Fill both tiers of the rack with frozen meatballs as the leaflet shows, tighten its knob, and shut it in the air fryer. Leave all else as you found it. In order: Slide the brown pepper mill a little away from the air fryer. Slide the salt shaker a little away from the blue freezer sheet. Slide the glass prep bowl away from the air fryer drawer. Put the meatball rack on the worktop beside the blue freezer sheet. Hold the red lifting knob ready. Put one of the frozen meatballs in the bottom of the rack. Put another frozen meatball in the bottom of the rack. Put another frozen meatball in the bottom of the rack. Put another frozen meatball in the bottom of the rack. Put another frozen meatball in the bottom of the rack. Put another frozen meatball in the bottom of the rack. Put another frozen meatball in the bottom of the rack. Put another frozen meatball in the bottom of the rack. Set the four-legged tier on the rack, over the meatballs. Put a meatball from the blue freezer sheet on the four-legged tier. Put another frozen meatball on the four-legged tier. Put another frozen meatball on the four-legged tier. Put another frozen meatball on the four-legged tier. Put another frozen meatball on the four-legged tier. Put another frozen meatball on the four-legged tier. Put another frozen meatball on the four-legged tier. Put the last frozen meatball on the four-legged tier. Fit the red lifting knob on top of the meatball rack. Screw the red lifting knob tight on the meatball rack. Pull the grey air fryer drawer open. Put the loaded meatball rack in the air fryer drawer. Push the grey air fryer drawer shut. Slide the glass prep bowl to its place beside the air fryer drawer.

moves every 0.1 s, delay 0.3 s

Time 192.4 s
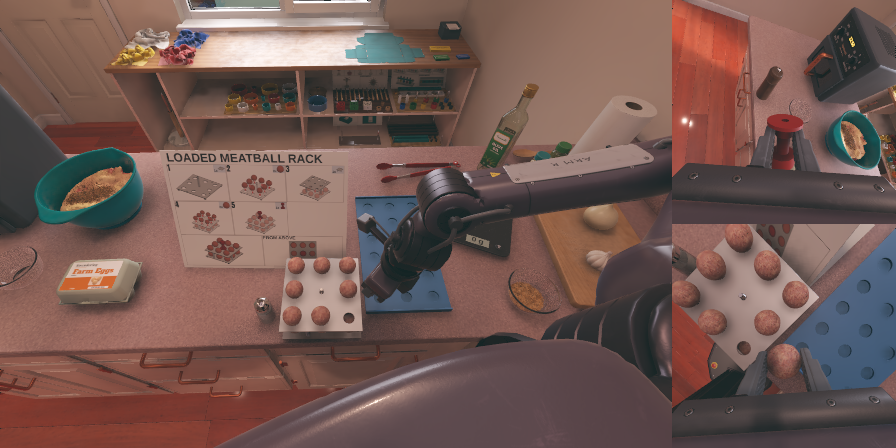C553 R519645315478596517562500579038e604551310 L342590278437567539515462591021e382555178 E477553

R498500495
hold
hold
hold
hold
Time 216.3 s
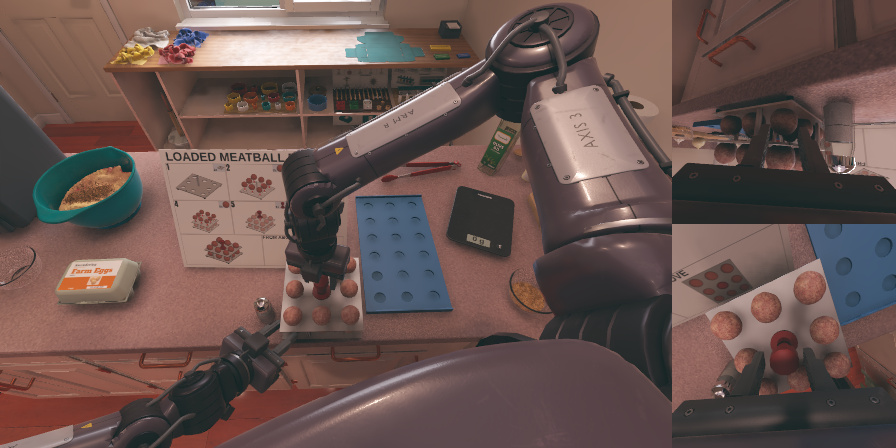C553 R494647319501600500598499480046e557540329 L476663299546558567418500557034e383583228 E477553

R500499499500449500500
R501499499500449500500e496496499
R501499500500448500500
R501500499500448500500e499500500
R501500499500448500500e501503501
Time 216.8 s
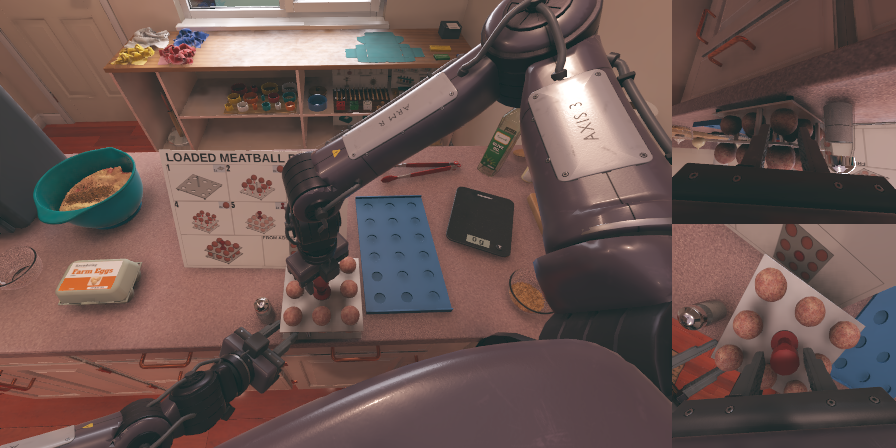C553 R494648319500600500571500570046e554534328 L476663299546558567418500557034e384583228 E477553

R501499499500449500500
R501499499500449500500e499500500
R500500499500448500500
R501500499500448501500e503503501
R501499499500448500500
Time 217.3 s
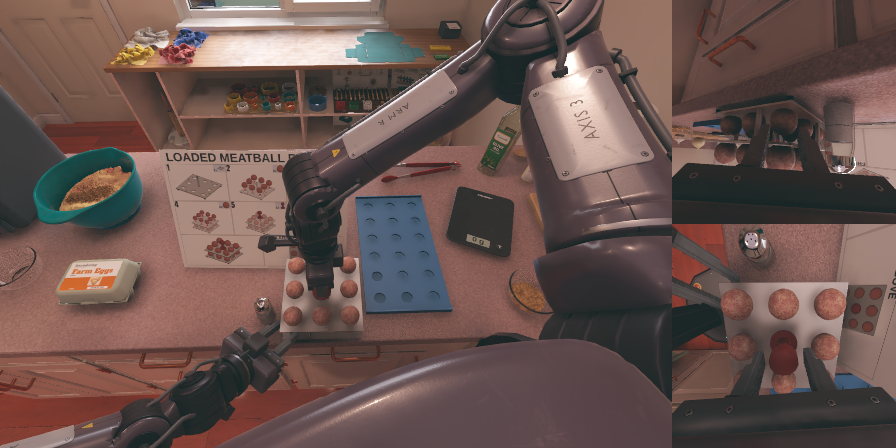C553 R494648319500600500480500598046e553533328 L476663299546558567418500557034e383583228 E477553

R501499499500449500500
R500499499500448500500
R501499499500452500500
R501500499500470500500
R501499499500490500500
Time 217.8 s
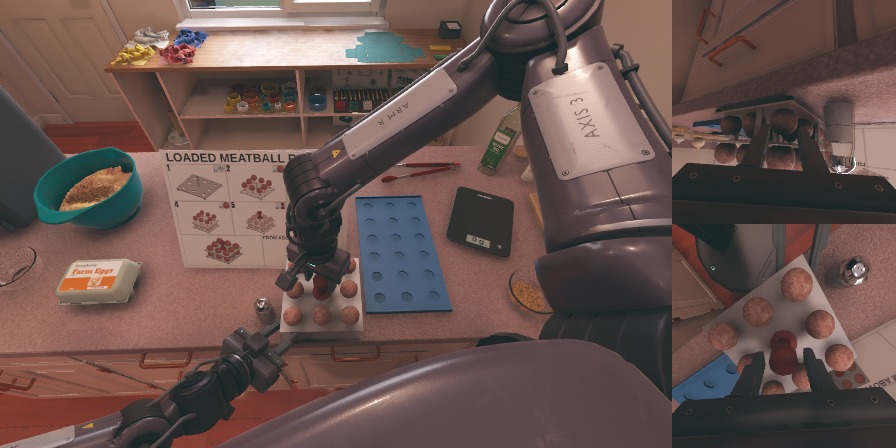C553 R494648319500600500407500537046e552532327 L476663299546558567418500557034e384583228 E477553

hold
R501500499500500500460
R501500499500500500460
R501499499500500500460
hold
R500499499500500500467
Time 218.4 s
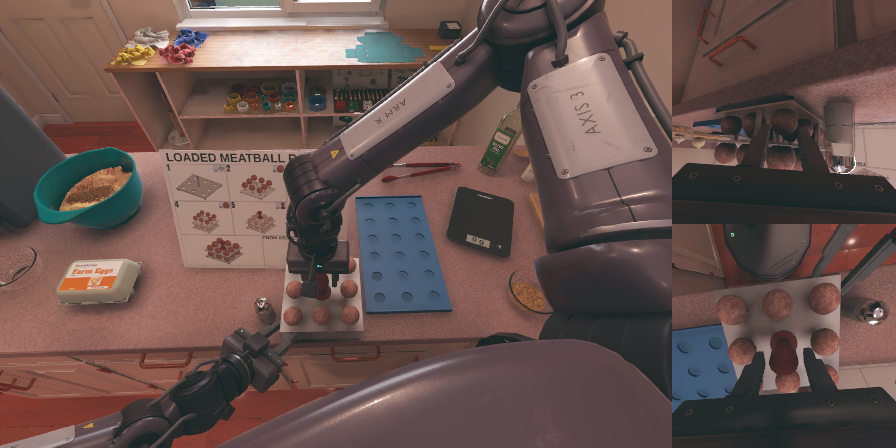C553 R494648319500600500400500501046e551529326 L477663299547558567418500557034e384583228 E477553

hold
hold
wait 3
R500500499500522500500
R500500499500544500500
R500499499500552500500
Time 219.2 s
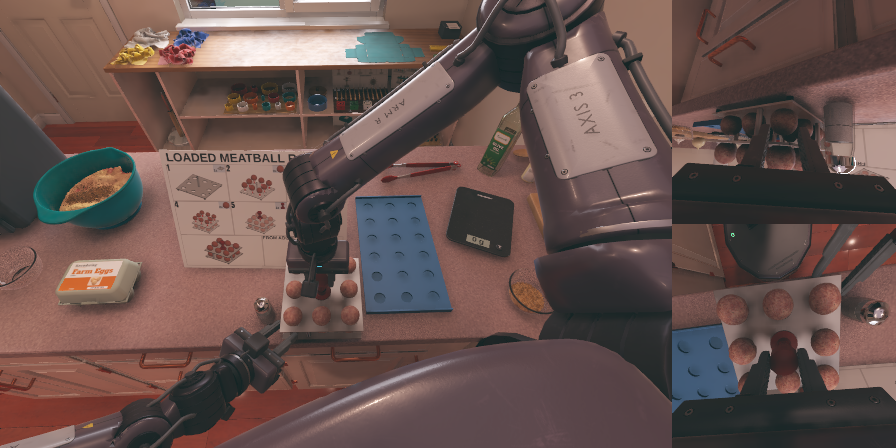C553 R494648319500600500400500501032e550529326 L476663299546558567418500557034e383583228 E477553

R500499499500553500500
R500499499500552500500
R500499499500551500500
R501499499500551500500e503510501
R501499499500552500500
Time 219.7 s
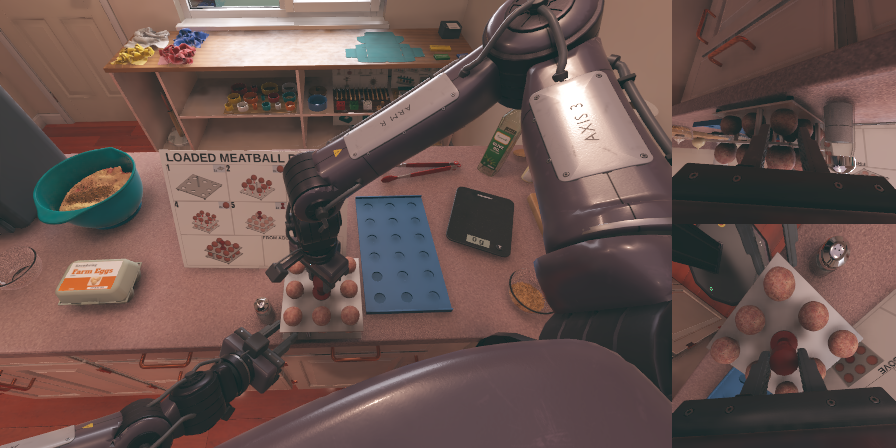C553 R494648318500600500433500574032e554535328 L476663299546558567418500557034e383583228 E477553

R501499499500552500500
R501499499500552500500
R501499499500552500500
R501499499500552500500e502509501
R500499499500552500500
